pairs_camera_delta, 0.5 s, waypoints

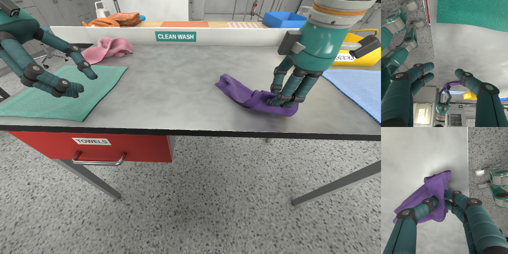R 198 -64 306, 3 58 82, -13 81 -57, 6, tips 0 -19 146, 12 5 147, -12 4 148. L -222 -95 266, 58 56 59, 4 -74 67, 41, tips 0 29 146, 12 -28 147, -12 -28 147. Base. Head -10 48. Camera 1037, 0 -67 -74

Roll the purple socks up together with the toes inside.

R: position x=+10 y=+7 z=-30 rotation rx=-8.1 ry=-6.8 rz=-7.5 grip=-6 thumb thumb_x=+0 thumb_y=+14 thumb_z=-5 index index_x=+0 index_y=-9 index_z=-4 middle middle_x=+0 middle_y=-11 middle_z=-6 | L: position x=+0 y=+0 z=+0 grip=+1 thumb thumb_x=+0 thumb_y=-1 thumb_z=+0 index index_x=+0 index_y=+0 index_z=+0 middle middle_x=+0 middle_y=-1 middle_z=-1 | base forward=+0 left=+0 turn_left=+0.0
